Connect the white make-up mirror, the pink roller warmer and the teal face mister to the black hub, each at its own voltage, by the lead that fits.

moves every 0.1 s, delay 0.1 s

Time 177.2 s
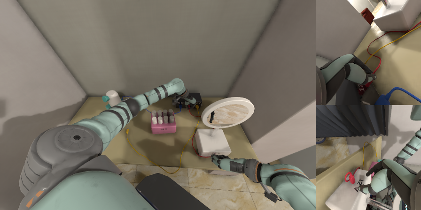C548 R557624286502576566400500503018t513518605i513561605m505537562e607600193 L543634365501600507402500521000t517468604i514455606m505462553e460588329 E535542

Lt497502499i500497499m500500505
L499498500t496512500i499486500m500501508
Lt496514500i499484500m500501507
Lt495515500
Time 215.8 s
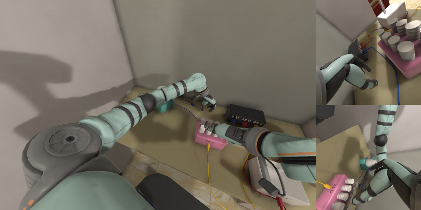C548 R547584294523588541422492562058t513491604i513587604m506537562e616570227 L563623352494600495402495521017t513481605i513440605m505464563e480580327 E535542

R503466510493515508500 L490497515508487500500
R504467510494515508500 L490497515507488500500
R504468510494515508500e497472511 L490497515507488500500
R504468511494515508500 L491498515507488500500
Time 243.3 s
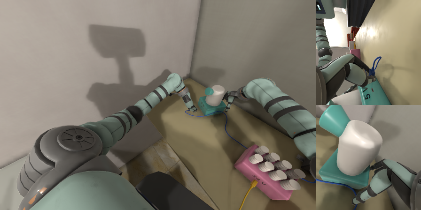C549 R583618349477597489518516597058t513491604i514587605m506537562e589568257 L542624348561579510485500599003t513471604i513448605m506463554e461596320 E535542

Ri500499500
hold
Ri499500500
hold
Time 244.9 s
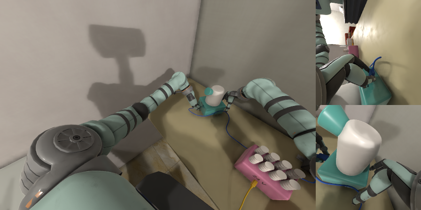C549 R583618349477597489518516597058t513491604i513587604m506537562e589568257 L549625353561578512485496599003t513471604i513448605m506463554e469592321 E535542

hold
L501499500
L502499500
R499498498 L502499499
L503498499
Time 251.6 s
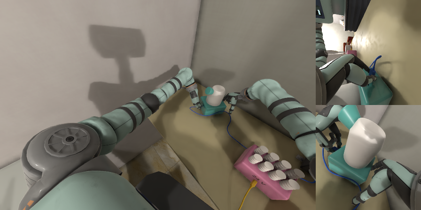C549 R585619347480597485500515599059t513491604i511589603m506537562e589569257 L552625355556583503502495600004t515471604i513448605m506462553e482580324 E535542

Ri507495502
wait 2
Ri508495502
hold
Ri508494502 Lt500468483
Ri507493502
Ri507492502
Ri507491502
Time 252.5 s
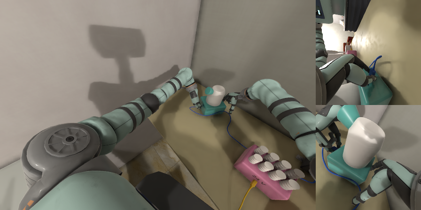C549 R586619347480597485501515599058t513491604i512586604m506537562e589569257 L551625355555583503502495600004t515471604i513448605m506462553e482581324 E535542

Ri507491502 L502498498
Ri507490503 L503498498500501500500
R493499498i507490503 L503498497
R492499498i507489503 L503498497500501500500
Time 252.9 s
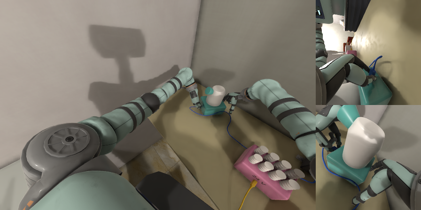C549 R586619347480597486501515599056t513491604i513583605m506537562e589569257 L552625355555583503502495600004t515471604i513448605m506462553e483579324 E535542

L503498497500501500500
L504498497500501500500t499469483
R492500497
hold
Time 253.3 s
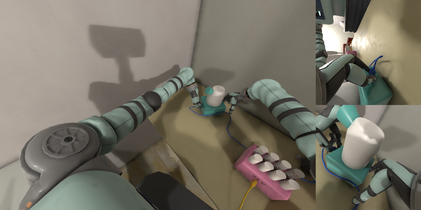C549 R586619347480597486501515599055t513491604i512579606m506537562e590569256 L552625356555584502504495600004t515471604i513448605m506462553e485577324 E535542

R492500498 L503498496
Ri508494501
Ri508495501
Ri508496501
hold
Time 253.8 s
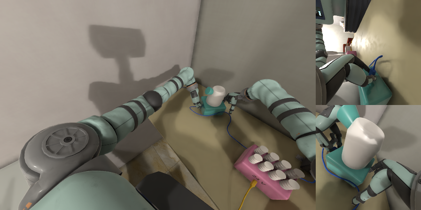C549 R586619347480597486501515599055t513491604i512579606m506537562e590569257 L552625356554584502504495600003t515471604i513448605m506462553e485577324 E535542

hold
Ri509496501
Lt498469484i507532481
hold
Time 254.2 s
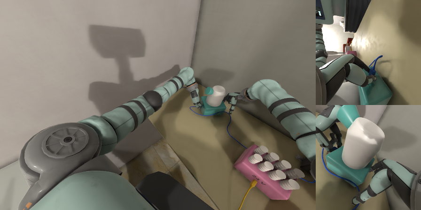C549 R586619347480597486502515599055t513491604i512581606m506537562e590569257 L552625356554584502504495600003t515471604i513448605m506462553e485577324 E535542

hold
hold
R491500499499498501500 L503497496500500500500
R490500499499500501500i510493501
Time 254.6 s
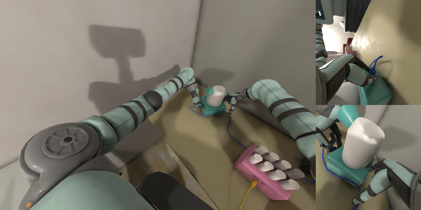C549 R586619347480597486502515599056t513491604i512581606m506537562e590569257 L552625356554584502504495600004t515471604i513448605m506462553e485577324 E535542

R490500499499501501500 L504498497500500501500
R490500499500500501500i510492502 L504498497501500501500
R489500499500500501500 L504497496501500501500t502468483i506531483
R489500500499499501500i510490502
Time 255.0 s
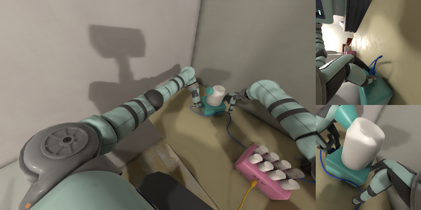C549 R585619347479597488508514599056t513491604i512583605m506537562e590569256 L553625356552585503504494600004t516471604i513448605m506462553e486576324 E535542

R489500499499498501500i510489502 L503497496500500500500
L503498497
hold
L503498496
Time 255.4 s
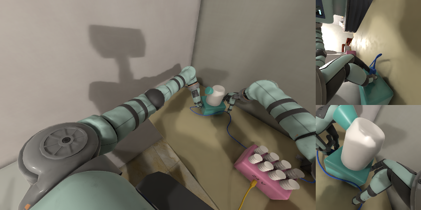C549 R585619347479597488510515598056t513491604i512582605m506537562e590569256 L553625356551586503504494600003t519471604i514448605m506462553e488574324 E535542

hold
hold
hold
hold
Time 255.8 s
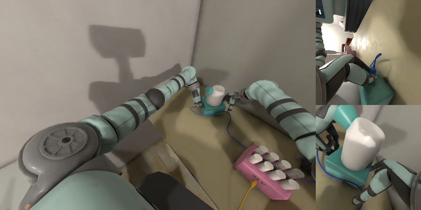C549 R585619347479597488510515598056t513491604i512582605m506537562e590569256 L553625356551586503504494600003t519470604i513448605m506462553e488574324 E535542

Ri511489502
hold
hold
hold
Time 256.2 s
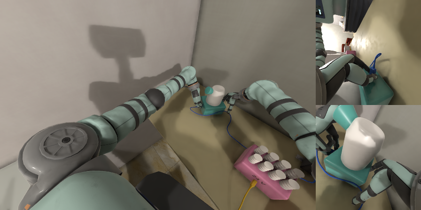C549 R585619347479597488510515598056t513491604i513582605m506537562e590569256 L553625356551586503504494600003t520470604i513448605m506462553e488575324 E535542

hold
hold
L503498495500501499500
R490500499 L503498494501503500500
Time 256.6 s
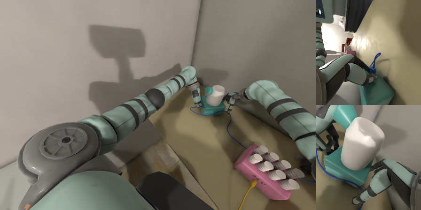C549 R585619347479597488510515598056t513491604i513582605m506537562e590569256 L553625356552586503505494600002t520470604i513448605m506462553e488574324 E535542

L503498493502504500500
R490500499 L503499492501504499500
L502499493501503499500
L502499493501503500500
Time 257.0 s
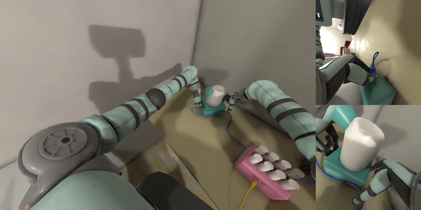C549 R585619348479597488510515598056t513491604i513582605m506537562e590569256 L553625355551586502510491599002t522469603i513448605m506462553e488574323 E535542

Ri510490502 L503499494
R490500498
hold
hold
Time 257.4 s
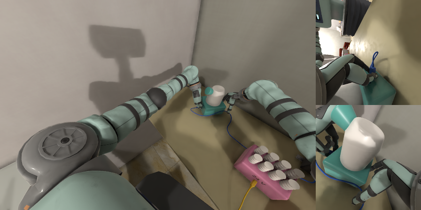C549 R585619348479597488510515598056t513491604i513582606m506537562e590569256 L553625355551586502512491599002t522469603i513448605m506462553e490573323 E535542

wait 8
R491500498 L501499495499498499500
R493499498 L500499496498496499500
R494499498i509490502 L499499497498496500500
R495499498 L498499498498496500500
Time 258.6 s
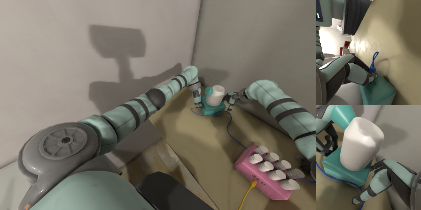C549 R585619348479597487510515598056t513491604i515581606m506537562e589569256 L553625355551586502509492599002t522469603i513448605m506462553e488575323 E535542

R495498498 L498500499498496500500t497471484
R496498498 L498500499498496500500
hold
Ri505493501
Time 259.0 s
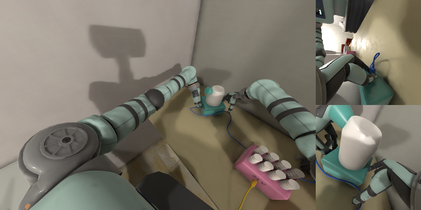C549 R585619348479597487509515598054t513491604i517579607m506537562e589569257 L552625356550587503504495600002t520469603i513447605m506462553e487575323 E535542

Ri504493501 L499499497
Ri503494501
hold
hold
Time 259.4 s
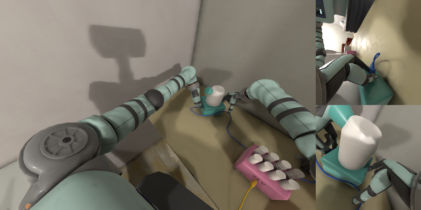C549 R585619347479597487508515598054t513491604i516577607m506537562e589569257 L552625355550587503504495600002t520469603i513447605m506462553e487576323 E535542

Ri503496500
Ri502496500
Ri503497500
Ri503497501 Lt500471484i506531483
Ri503497501
Ri502496501
hold
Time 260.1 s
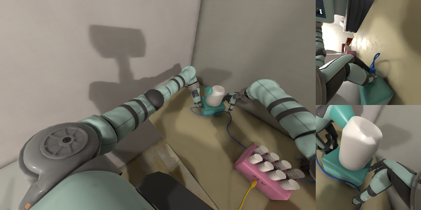C549 R585619347479597487508515599054t513491604i515578607m506537562e589569257 L552625355550587503504495600002t520469603i513447605m506462553e487575323 E535542

Ri502497500
R496498500i502497500
R496499502i501498500
R496498504 L499500498500500500500t501470484
R496498505 L499500498500501500500
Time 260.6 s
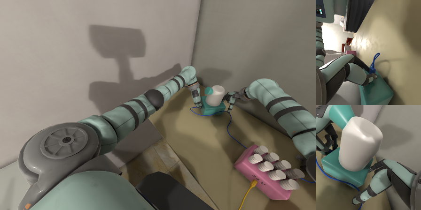C549 R585619349479597486507515599053t513491604i514576606m506537562e587568259 L552625356550587502504495600002t520469603i513447605m506462553e487575324 E535542

R496498505
R496498504 L499499498499501500500
R496499502
L498499497500500500500
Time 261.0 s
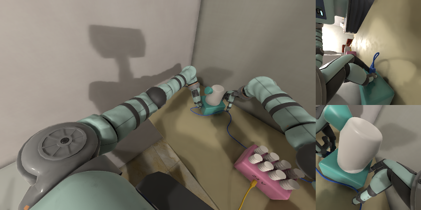C549 R585619351478597486507516599053t513491604i513575606m506537562e583566262 L553625356550586501506496600002t521469603i513447605m506462553e489572323 E535542

hold
hold
R497498498
hold
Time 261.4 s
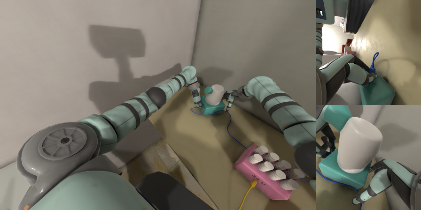C549 R585619352478597486507515599053t513491604i513577606m506537562e582565262 L553625356550586501506495600002t521469603i513447605m506462553e489573323 E535542

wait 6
Lt500472484i507531483
hold
Ri502498501
hold
L497499497500498500500
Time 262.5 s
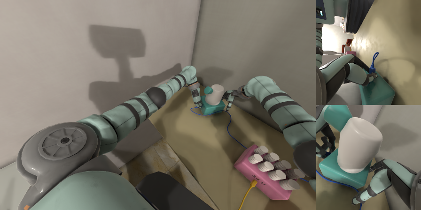C549 R585619352478597486507515599054t513491604i513578606m506537562e582565262 L553625356550586501506495600001t522468603i513447605m506462553e489573323 E535542

L496499496500495500500
R498498497 L495500496500494500500
R499498497i501499500 L495500497500494500500
L495499497499494500500
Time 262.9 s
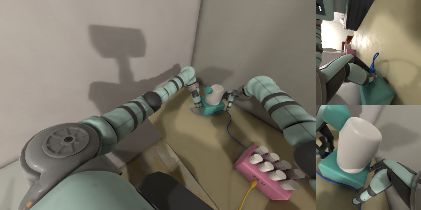C549 R585619352478597486507515599053t513491604i514577607m506537562e581565262 L552625355550586505499495600002t521469603i513447605m506462553e484578323 E535542

Ri500501499 L495499498499495500500
Ri499506499
Ri499510498 L497500499500499500500
Ri499509498
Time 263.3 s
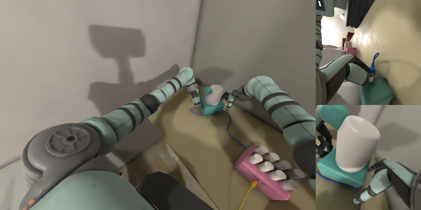C549 R585619352478597486507515599056t513491604i514582606m506537562e581565262 L551625355550586507494495600002t520469603i513447605m506462553e480582323 E535542

Ri499505499 L498499498
hold
hold
hold
Lt502471484
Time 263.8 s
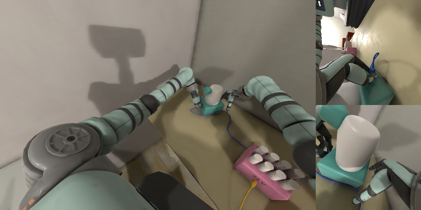C549 R585619352478597486506516599058t513491604i513587604m506537562e581565262 L551625355550586507494495600002t520469603i513447605m506462553e480582323 E535542

R498498496
hold
hold
hold
